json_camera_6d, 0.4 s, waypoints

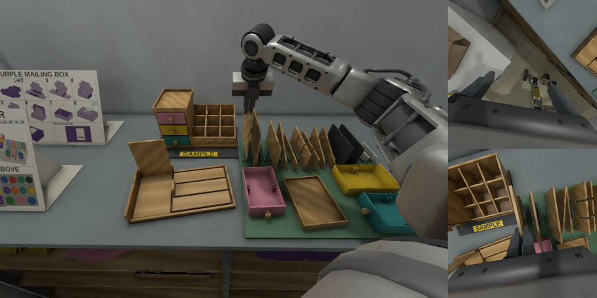R 78 -127 590, 0 56 83, 100 0 0, 4. L -473 101 171, 0 75 66, 87 -33 37, 110. Base. Head -30 41. Camera 1347, 0 -75 -66
{"right": {"position": [0.078, -0.127, 0.590], "rotation": [0.000, -0.829, 0.559, 1.000, -0.001, 0.000], "gripper": 0.004}, "left": {"position": [-0.473, 0.101, 0.171], "rotation": [-0.495, -0.572, 0.654, 0.869, -0.326, 0.373], "gripper": 0.110}, "base": [0.000, 0.000, 0.000], "head": [-0.517, 0.718]}

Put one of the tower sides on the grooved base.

{"right": {"position": [-0.022, -0.082, 0.496], "rotation": [-0.098, -0.828, 0.552, 0.995, -0.067, 0.075], "gripper": 0.000}, "left": {"position": [-0.473, 0.101, 0.171], "rotation": [-0.495, -0.572, 0.654, 0.869, -0.326, 0.373], "gripper": 0.110}, "base": [0.000, 0.000, 0.000], "head": [-0.517, 0.718]}
